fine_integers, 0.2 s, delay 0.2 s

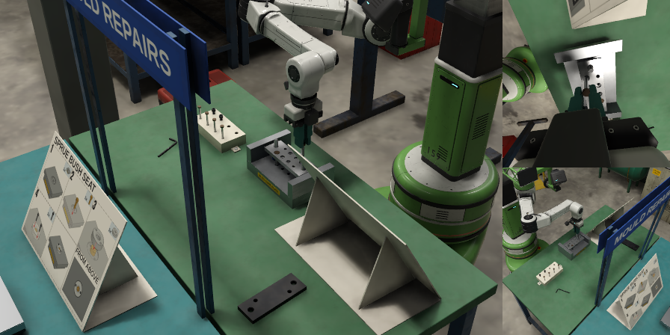R 710 149 1013, 0 0 -100, 100 4 0, 14. Base. Camera 1597 1390 2103, -40 -68 -61, -85 52 -3
70964,14908,101289,-21686,-22664,0,1442,0,0,0

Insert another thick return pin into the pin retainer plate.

70950,14888,96815,-21683,-22677,-25,0,7,0,-1
